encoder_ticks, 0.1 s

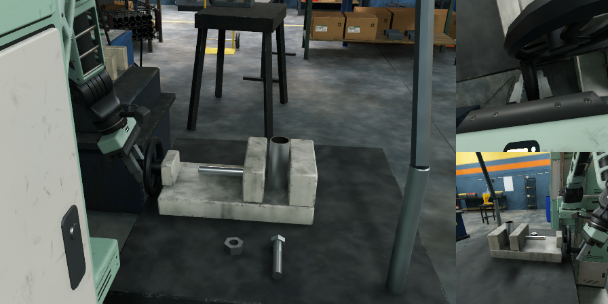R joints -7 36 4 116 -49 37 143, 682 -134 21, 9 -41 -91, -99 0 -10, 22. Torso joints 729. Camera -233 -413 525, 90 9 -43, 10 -99 1
1969,2457,2093,3370,1493,2473,3679,22,729

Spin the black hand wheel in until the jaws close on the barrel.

1994,2379,2123,3371,1555,2533,3600,18,730
